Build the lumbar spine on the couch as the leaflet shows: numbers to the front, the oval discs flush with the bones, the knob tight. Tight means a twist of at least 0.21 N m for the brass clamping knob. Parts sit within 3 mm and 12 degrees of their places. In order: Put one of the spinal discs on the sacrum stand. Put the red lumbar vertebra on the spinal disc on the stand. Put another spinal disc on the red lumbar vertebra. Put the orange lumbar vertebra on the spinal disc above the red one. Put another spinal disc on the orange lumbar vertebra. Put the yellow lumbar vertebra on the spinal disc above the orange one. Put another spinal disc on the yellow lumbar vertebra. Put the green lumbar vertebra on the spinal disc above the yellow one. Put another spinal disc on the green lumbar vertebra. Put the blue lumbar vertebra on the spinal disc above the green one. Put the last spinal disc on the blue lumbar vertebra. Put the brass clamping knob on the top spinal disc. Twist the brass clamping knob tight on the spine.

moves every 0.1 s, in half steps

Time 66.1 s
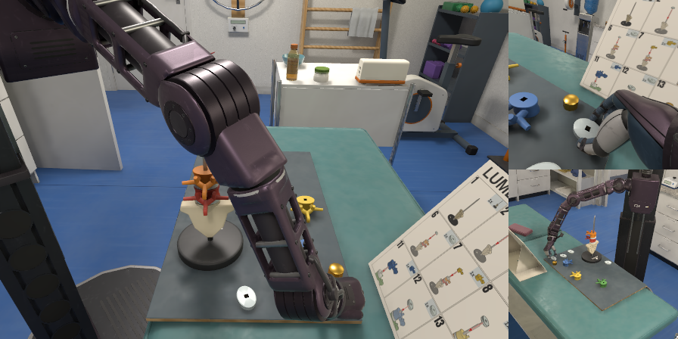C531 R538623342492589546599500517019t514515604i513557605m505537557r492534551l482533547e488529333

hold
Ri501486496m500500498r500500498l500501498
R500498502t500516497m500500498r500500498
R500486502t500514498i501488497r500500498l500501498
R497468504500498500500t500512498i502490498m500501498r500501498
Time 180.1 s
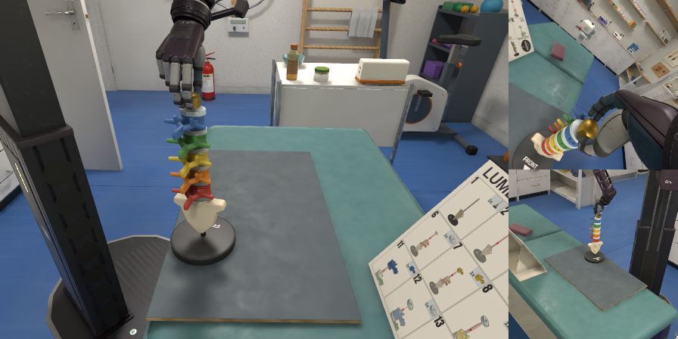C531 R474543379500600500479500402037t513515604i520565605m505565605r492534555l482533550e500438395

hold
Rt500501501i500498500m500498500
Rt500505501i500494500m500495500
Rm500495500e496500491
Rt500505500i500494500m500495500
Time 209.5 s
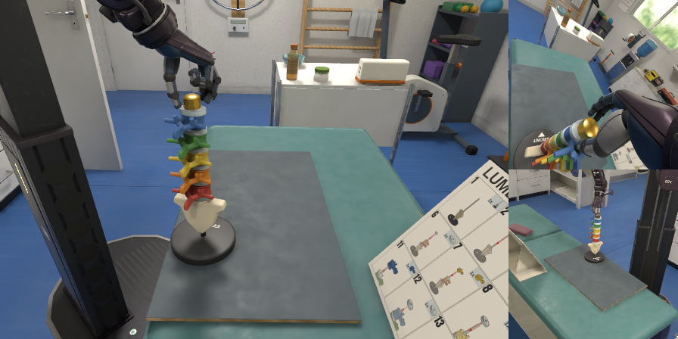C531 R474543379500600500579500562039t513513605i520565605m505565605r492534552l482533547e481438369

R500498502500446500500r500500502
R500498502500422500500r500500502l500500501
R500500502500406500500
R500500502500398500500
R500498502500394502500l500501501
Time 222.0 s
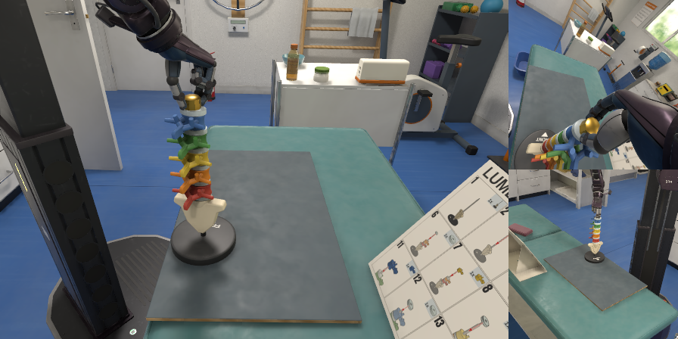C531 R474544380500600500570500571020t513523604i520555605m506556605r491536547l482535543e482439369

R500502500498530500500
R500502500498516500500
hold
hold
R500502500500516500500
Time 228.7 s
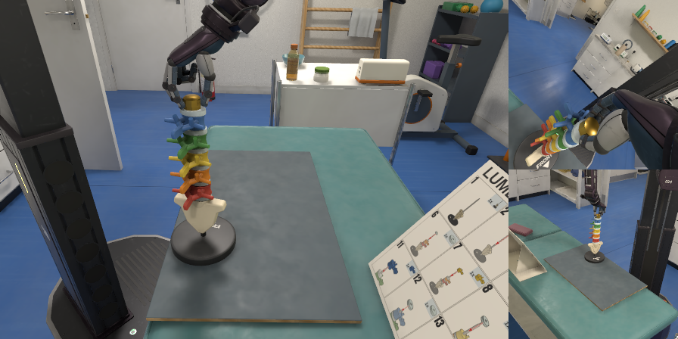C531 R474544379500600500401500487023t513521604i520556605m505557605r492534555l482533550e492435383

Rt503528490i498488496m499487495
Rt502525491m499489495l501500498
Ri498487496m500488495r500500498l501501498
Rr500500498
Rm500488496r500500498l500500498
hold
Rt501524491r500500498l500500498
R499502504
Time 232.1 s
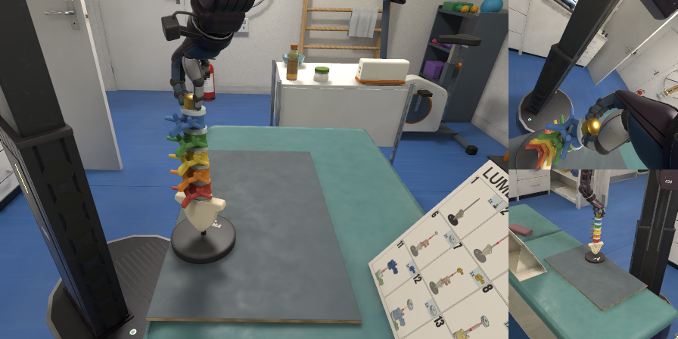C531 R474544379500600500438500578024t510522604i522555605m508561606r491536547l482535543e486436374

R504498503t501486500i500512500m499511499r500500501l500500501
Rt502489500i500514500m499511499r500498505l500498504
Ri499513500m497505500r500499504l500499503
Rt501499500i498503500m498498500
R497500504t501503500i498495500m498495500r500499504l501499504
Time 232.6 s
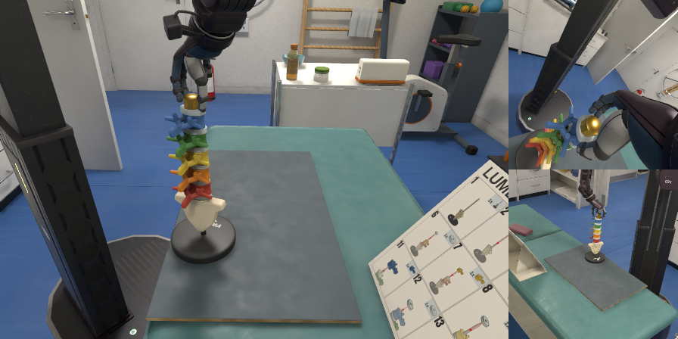C531 R475544380500600500438500579048t512511604i521571605m506571605r491535551l481534546e486436374

R499500508t501503501i499494500m499495500
R498500510t501505500i500495500m500495500
Rt500504500i500495500m500495500
Rt500504500i500495500m500495500
R500498502t500503500i500495500m500495500
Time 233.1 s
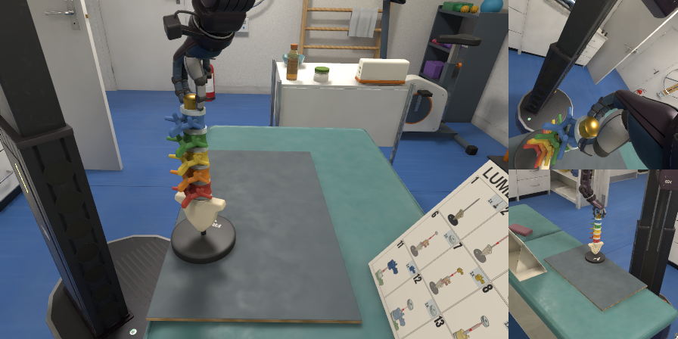C531 R474544381500600500438500579035t513516604i520563605m505563605r491534555l482532550e486436374

Rt500503500i500496500m500495500
Rt500503500i500496500m500495500
Rt500504500i500496500m500495500
Ri500501500m500501500
Rt500504500i500501500m500501500
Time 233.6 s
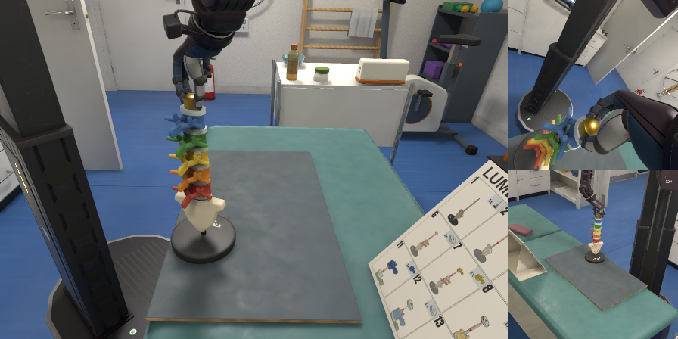C531 R474544381500600500438500579025t513520604i520558605m505558606r491534555l482532550e486435375

Rt501511497i499493498m500493497l500500499
Rt502524492i498486496m499485494r500500498l500500498
Rt504533485i498480493m499480491l501500498
Rm499482492r500500497l501501498
Rt504533485m500482492l501501498
Rr500500498
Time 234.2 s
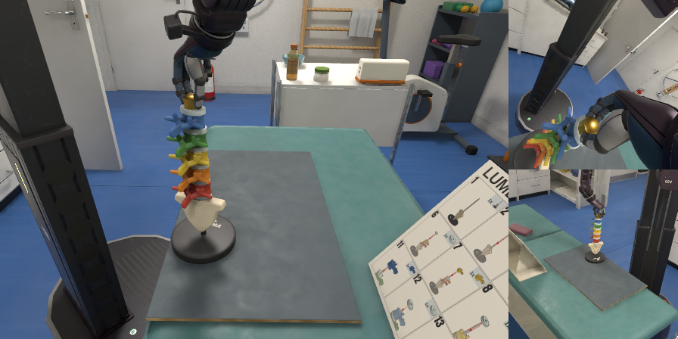C531 R475544381500600500439500579020t513523604i522556605m506556605r491534552l482533547e486436374

Rr500500498l500500498
hold
Rt503533484r500500498l500500498
R496502499
R496504499r500501498l500501498
R496504499500508500500
R496504499500522500500
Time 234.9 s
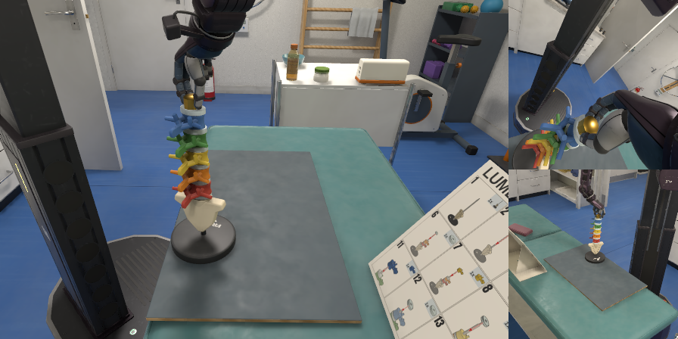C531 R475544381500600501442500582020t513523604i522556605m507556605r492534548l482534543e486436374

R496504499498532500500
R496504499498536500500r500501499l500501499
R498504500498536502500
R498504500500536500500t509533484i495484494m497482492r500501499
R500504502500536500500
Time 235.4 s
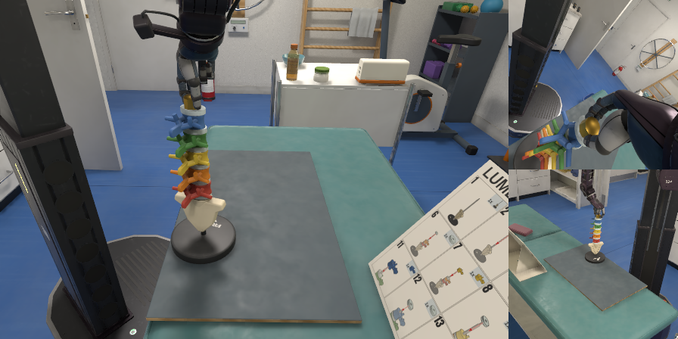C531 R474545380500600501470499595019t506524603i521555604m506557605r492535547l481535543e484436373

R500504502498536500500
R502502502498538500500t514532485m499481492r500501500
R504502503498540500500t517532484i497484494
R504502503500538500500
R502502502500538500500t519533484m496480491
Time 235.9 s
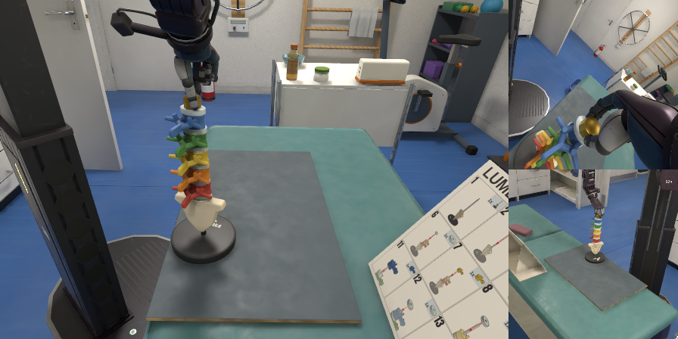C531 R474545380500600500502500600019t507524603i520555605m508556605r492536547l481535542e483437371

R500502502500532500500
hold
R500502502498506500500i497482493m501484492
hold
hold
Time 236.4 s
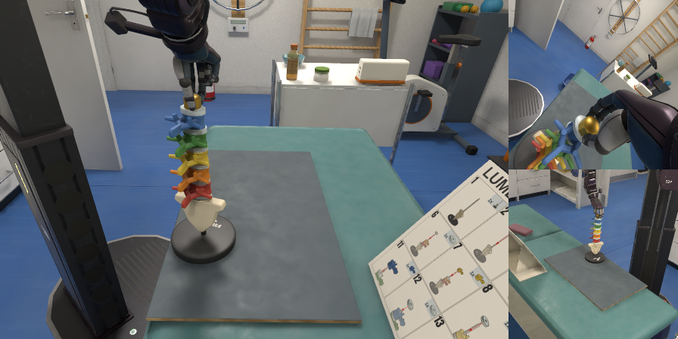C531 R475545380500600500512500599019t510523604i520556605m504555605r492536547l481535542e483437371

R497500504t511526490i497486496m500488495
R497498504t504509498i499495499m500496499
Rt500499500i500501500m499501500
Rt500497500i500503500m500503500
Rt500496500i500505500m499505500
Rt502487500i500513500m500513500r500498502l500499503
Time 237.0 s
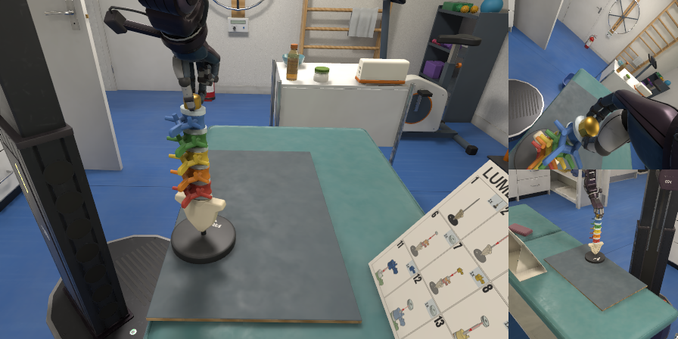C531 R474544380500600500512500599025t509521604i521559605m504557605r492536547l481535542e483437371

Rt503488500i500510500m501510500r500499503
Rt503493500i499505500m502506500r500498505l501498505
Rt502499500r500500504l500499502
Rr500500502l501498503
Ri500499500r500500502l501499502
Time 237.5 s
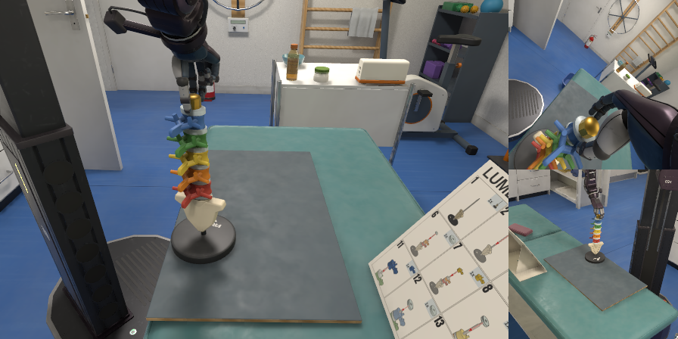C531 R474544380500600500513500599045t513510604i520568605m505568605r492534553l482532548e483437371

Rl501500503
Rr500500502l500500501
Rl500501501
Rr500500501
hold
Rr500499501
Rt500505500i500495500m500495500
hold
R500498502t500505500i500495500m500495500
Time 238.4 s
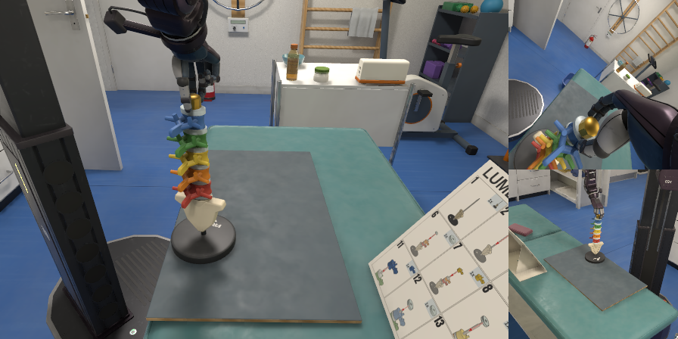C531 R474544380500600500513500599038t513514604i520564605m505564605r492534556l482533550e483437371

Rt500504500i500495500m500495500
Rt500503500i500495500m500495500
Rt500503500i500495500m500495500
Rt500503500i500495500m500495500
Rt500504500i500499500m500495500
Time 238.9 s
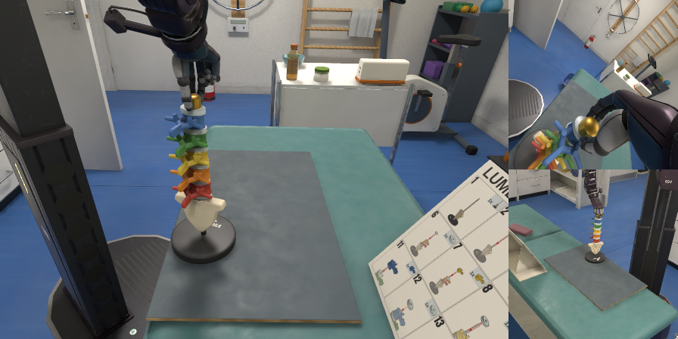C531 R474544381500600500513500599026t513519604i520557606m505557606r492534556l482533550e483436371

Rm500499500
Rt500505499i499496499m500497499
Rt501518495i499488497m500490496r500500498l500500498
Rt503530488i498482494m499484492
Rt504533485i498481493m499482491r500500497
Rt504534485i497481493m499482492l501500498
Rr500500498
Ri496481493r500500498l501500498
Rr500500498l500500498
hold
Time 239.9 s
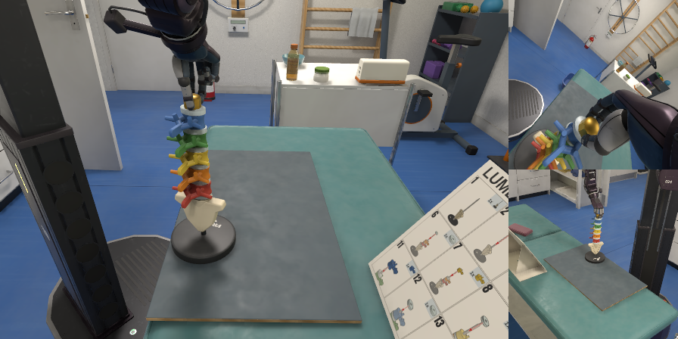C531 R474544380500600500512500599020t511522604i520555605m503555605r492533551l483533546e483436371

R500500502t507533485r500500498l500500498
R500504502
R500504502500508500500
R500504502500522500500r500501499l500501499
R500504502500534500500
R500502502500538500500
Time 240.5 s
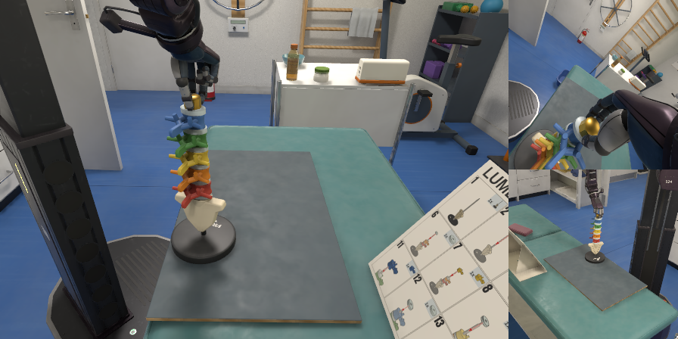C531 R474544381500600500525500597021t510522604i520555605m503555605r492534549l482534544e482437370

R502504502500538500500m501482491r499501499l500501499
R502504500498538500500
R502502500498538500500
R504502501498538500500t512533485m500480491r500501499
R504502499500538500500
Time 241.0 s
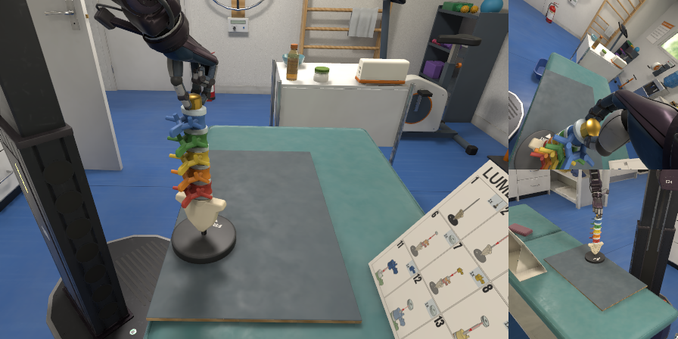C531 R474545381500600500554500584019t506523603i521553605m503556605r491535547l482535543e482438370

R502502498500540500500
R500502500498540500500t514533485m504483492
R500502500498540500500
R500502500500530500500i496482493r500501500
R498502502500516500500
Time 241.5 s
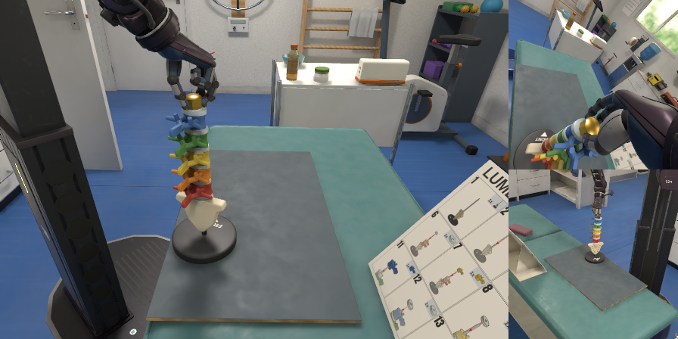C531 R475545380500600500577500563018t510523604i522554605m502554605r492536547l482535543e482440369

Ri495480492
hold
R497502504500502502500
Rt511532485i494479491m502482491
hold
Rt510530487m500484492
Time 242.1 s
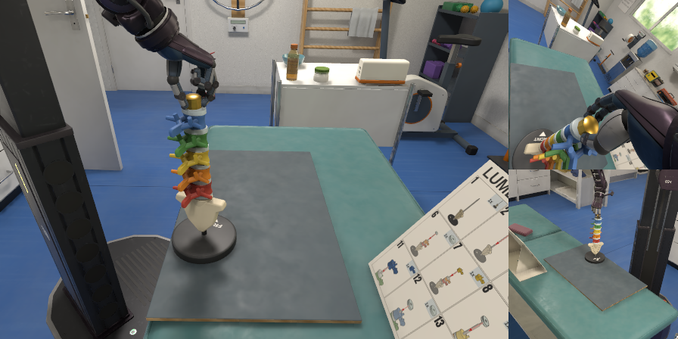C531 R475545380500600500579500561019t513523604i525554605m506554605r492536547l482535543e482440369

R495500505t503515496i495490497m498492497
R495498507t498500500i498500500m499500500
R497498506t499498500i499503500m500503500
Rt500496500i500504500m499505500
Rt501489500i500512500m499513500r500500501l500499501
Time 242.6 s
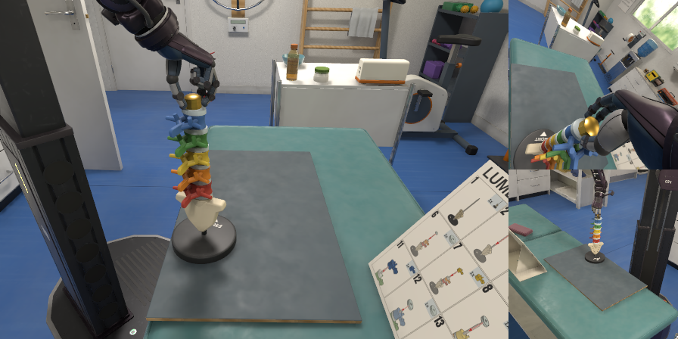C531 R475544380500600500579500561025t511520604i524557605m504558606r492536547l482535543e482440369

Rt501489500i498513500m501514499r500498505l500498505
Rt501493500i497508499m502508499r500499503l500499504
Ri497502500m502501500r500498505
Ri498499500r500499504l500500501
Rt501503500r500499504l501499503
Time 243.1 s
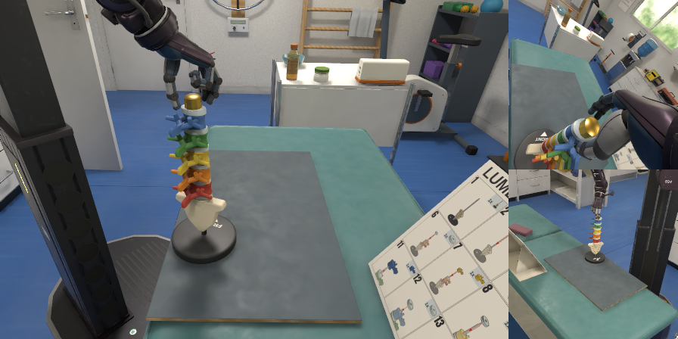C531 R474544381500600500579500561046t512510604i521568605m505569605r492534552l482534547e482440369

R502498502t501511500i499496500m500497500r500500502
Rt500505501i500495500m500495500r500500501
Rt500504500i500495500m500495500
Rt500503500i500495500m500494500
R499500504t500504500i500495500m500494500
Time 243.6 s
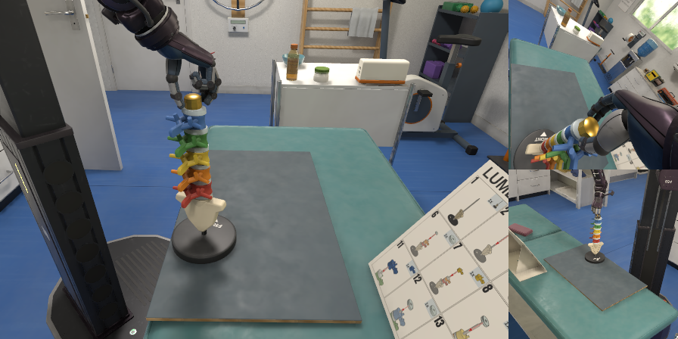C531 R475544380500600500579500561032t513518604i520562605m505562606r492534555l482532550e482439369

Ri500495500m500494500
Rt500504500i500495500m500494500
Rt500499500i500495500m500497500
Rt500505499i499498500m500497499
Rt502519494i499492497m500491496r500500498l500501499
Rt503532487i498486495m499485493l500500498
Rt504535484i498483494m499483492r500500497
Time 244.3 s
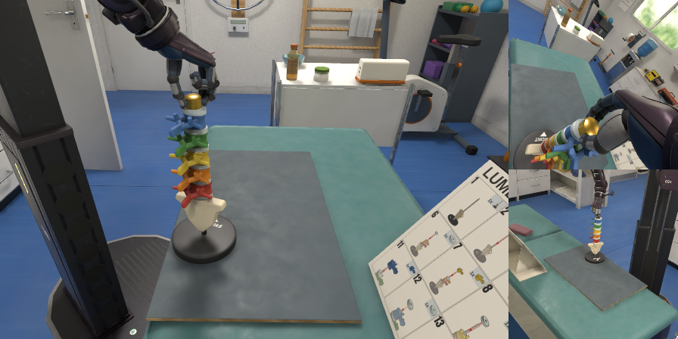C531 R475544381500600500579500561021t513522604i520557605m505556605r492534554l482533549e482440369

Rt504535484i497482494m499483492l501500498
Rt504533485r500500498l501501498
Rt503525491i498486496m501487495r500500498
Rm501489495r500500498l500500498
Rr500500498l500500498
Rt502528489i498485495m501487495r500500498
R499502504r500500498l500501498
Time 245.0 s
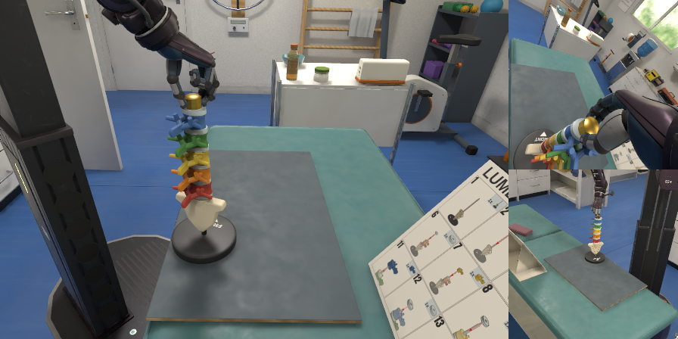C531 R475544380500600500579500561021t513523604i520557605m504555605r492534550l482533545e482440369

R499504504500504500500t503530488i498484495m500486494r500501498
R499504506500516500500t503533485i498482494m500485493
R499504504500530500500t503534484i497482493m500484492l500501499
R499502504500536502500r499501499
R499502504500536502500
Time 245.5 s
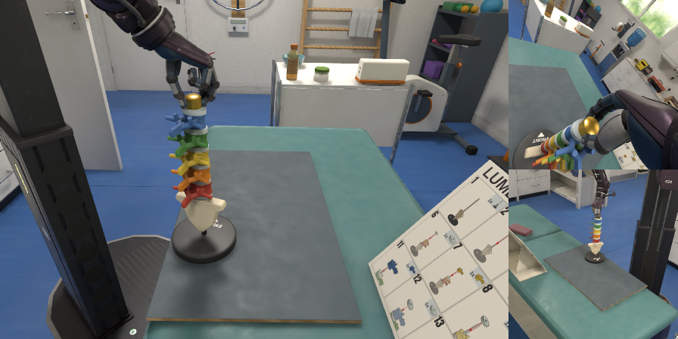C531 R475544380500600500589500546020t510523604i520556605m506556605r492535547l482535543e482441369

R499502504500536500500t507534484
R500502502500538500500
R500502502500538500500t511534484i498484494m498482492r500501500
R500502502498538500500
R500502502498538502500t515534484
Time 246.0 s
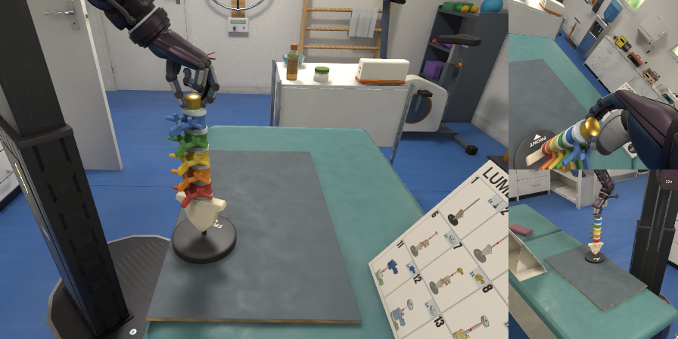C531 R475545381500600500599500516018t504524603i521554604m506556605r491536547l482535542e482443369

R500502502500538502500
R500500500500538500500t518533484
R500500500500534500500
Rt520534483m498481491
R498500502498508500500
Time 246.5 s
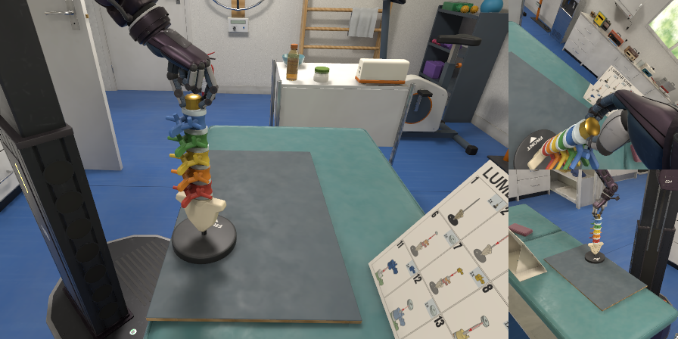C531 R475545381500600500599500489017t503524603i521553604m506556605r491536547l482535542e482445369

Rt521534483i496485494
hold
Rt518532486i496485495m500483493
Rt510515496i498493498m500492497
R499498504t500499500i501500500m500501500
R499496504t500497500i500502500m499502500
Rt500496500i500504500m500504500
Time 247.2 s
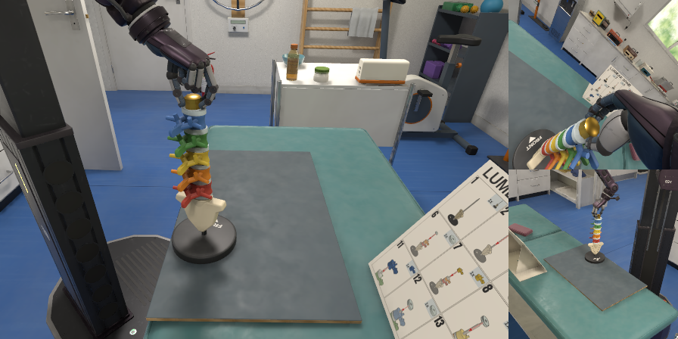C531 R475544381500600500599500488022t503522603i522556605m505558605r491536547l482535542e482445369

R500498502t504487500i500513500m500512499r500499502l500499501
Rt507487501i499515500m500511500r500499503l500498504
Rt507492501i499508500m500506500r500497504l500499503
Ri498501500r500499505l501499505
Rm501499500
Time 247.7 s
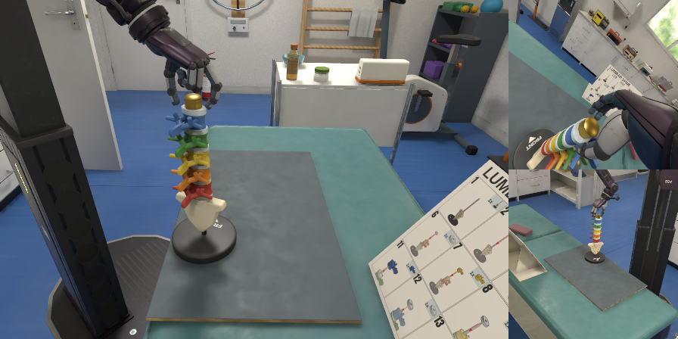C531 R475544380500600500599500488046t511510604i521569605m505568605r492533552l482533546e482444369

R499500504500492500500t502503500r500500504l500499504
R499500504500468500500t502511499i500496500m500496499r500500501l500500501
R500498502500440500500t501503500i500499500m500499500r500500501l500500501
R500498502500414500500t501512499i500493500m500494499r500500499l500500499e494476497
R500500502500398502500t500497501i500499501m500499501r500500501l500500501
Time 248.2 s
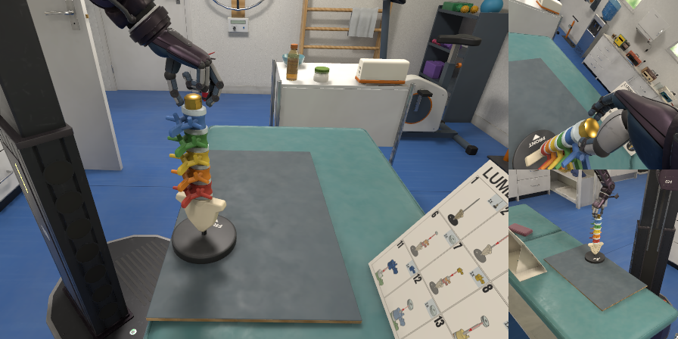C531 R475544381500600500597500526035t513517604i520565605m505565605r492534555l482533549e482442369

R498500502500394502500
R500498502500392500500t499494500i500502500
R500498502502392500500t500498500
R500500502500396502500
R500500502500410502500
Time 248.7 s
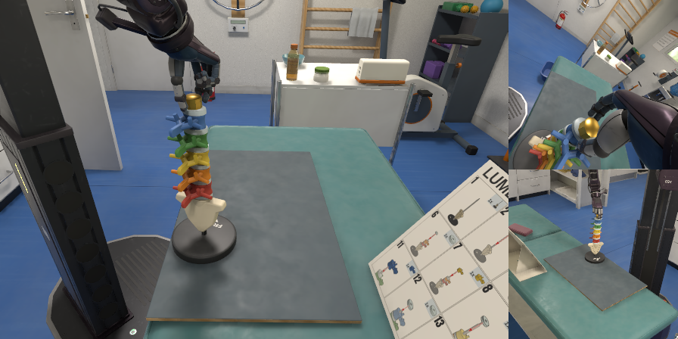C531 R475544381500600500535500594038t513514604i520565605m505564606r492534556l482533550e482437370

R500500502500430500500
R499498504500462500500
R499498506
hold
hold
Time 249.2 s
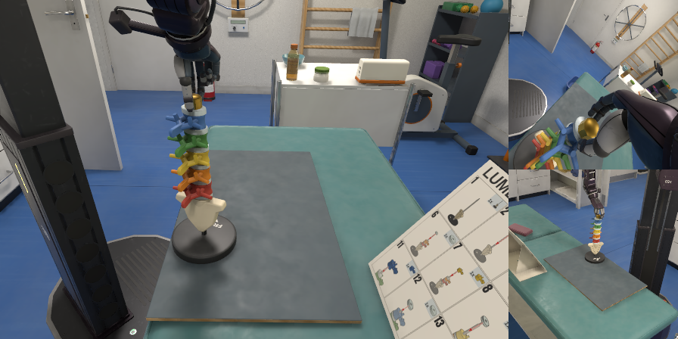C531 R475544381500600500504500600038t513514604i520565605m505564606r492534556l482533550e483436371

Rt500503500i500498500m500497500
Rt500505500i500495500m500494500
Rt500505500i500495500
Rt500505500i500495500m500494500
Rt500504500i500495500m500494500
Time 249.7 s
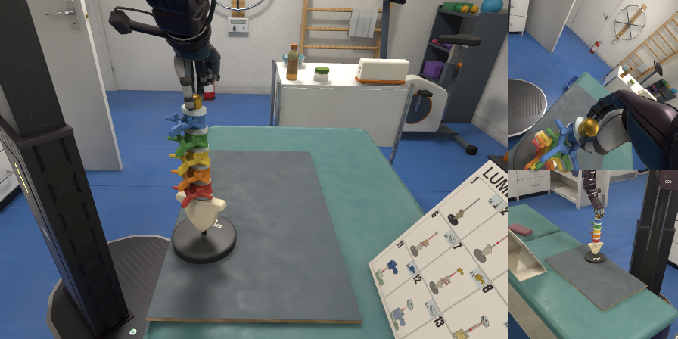C531 R475544381500600500504500600027t513519605i520559605m505557606r492534556l482533550e483436371

Rt500499500i500495500m500494500
Ri500495500m500499499
Ri500495500
Rt500503500i500499500m500497499
Rt501517496i499494498m500491497r500500498l501500498
Rt502524493i498490496m500488496
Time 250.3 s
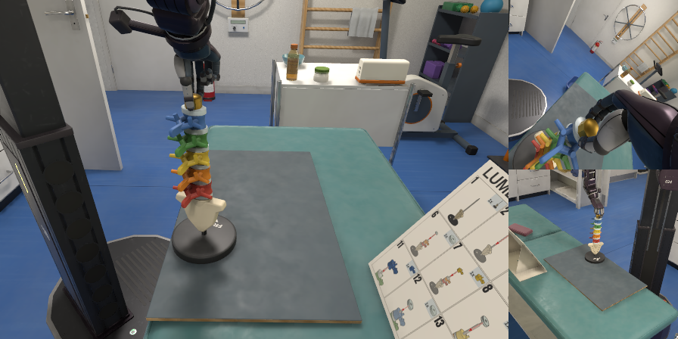C531 R475544381500600500504500600023t513519605i520555606m505554605r492534555l482533550e483436371

Rt502526491i498488495m499487494r500500497
Ri498488496m499486494l501500498
Rr500500498
Rr500500498l501500498
Rr500500498l500500498
hold
R500502502r500500498l500500498
R500504502
